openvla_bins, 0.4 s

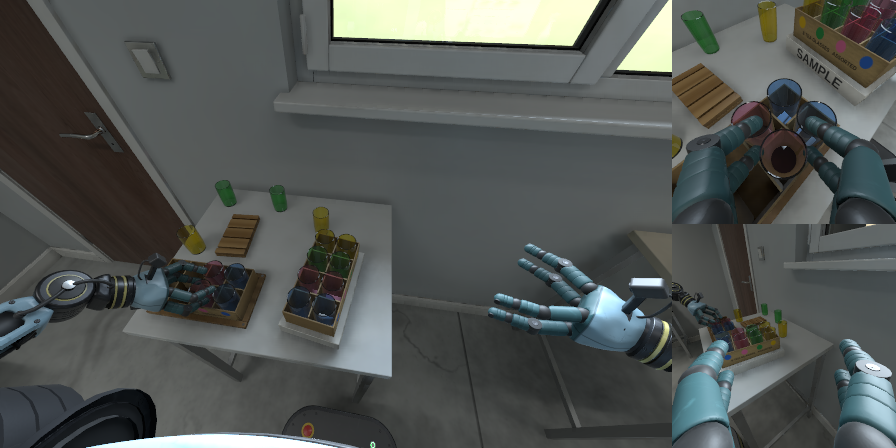R 297 94 402, -69 -37 62, 71 -52 48, 112, tips 19 -66 131, 19 66 131, -19 66 131, -19 -66 131. L -314 145 575, 60 12 79, 59 61 -53, 43, tips 19 29 131, 19 -30 131, -19 -31 131, -19 30 131. Base. Camera 628, 0 -66 -75

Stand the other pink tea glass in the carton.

128 128 128 128 128 128 255 128 128 128 128 128 128 128 128 128 128 128 128 129 129 130 128 128 128 98 128 128 128 128 128 128 128 128 127 128 128 128 128 128 128
